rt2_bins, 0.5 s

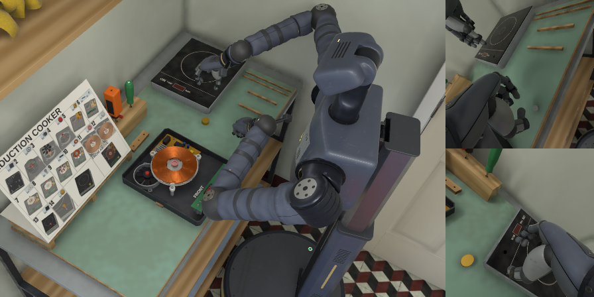R 493 -362 964, 0 0 -100, 98 -18 0, 49, tips 15 14 124, 24 79 125, 6 79 125, -10 41 65, -22 40 59. L 299 -208 890, 0 1 -100, -66 75 1, 10, tips 17 -29 106, 18 -64 107, 6 -43 75, -10 -40 66, -22 -39 60. Base. Camera 209 910 2253, 9 -61 -79, -96 -25 8

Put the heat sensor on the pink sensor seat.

0 128 128 128 128 128 128 124 128 128 128 128 128 128 128 128 128 128 128 128 128 128 128 125 125 100 128 129 126 230 128 128 128 128 128 128 128 128 128 128 128 128 128 128 128 128 128 128
